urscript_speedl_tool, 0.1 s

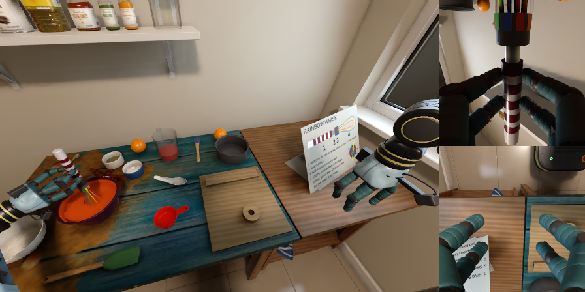R 346 368 234, 0 100 0, -97 0 -23, 59, tips 19 -38 131, 19 38 131, -19 37 131, -19 -38 131. L -480 414 347, 52 0 85, -85 0 52, 15, tips 18 16 131, 19 -16 131, -19 -16 130, -19 15 130. Base. Camera 1389, 0 65 76, 100 0 0

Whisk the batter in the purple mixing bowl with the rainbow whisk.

speedl(in_tool([0.000, 0.000, 0.000, 0.00, 0.00, 0.00]), a=5) # right
rq_move(119) # right
set_thumb([0.000, 0.000, 0.000]) # right
set_index([0.000, 0.000, 0.000]) # right
set_middle([0.000, 0.000, 0.000]) # right
set_ring([0.000, 0.000, 0.000]) # right
speedl(in_tool([-0.005, 0.100, -0.109, 0.00, 0.00, 0.00]), a=5) # left
rq_move(254) # left
set_thumb([0.000, 0.000, 0.000]) # left
set_index([0.000, 0.000, 0.000]) # left
set_middle([0.000, 0.000, 0.000]) # left
set_ring([0.000, 0.000, 0.000]) # left
set_base([0.000, 0.000, 0.00])
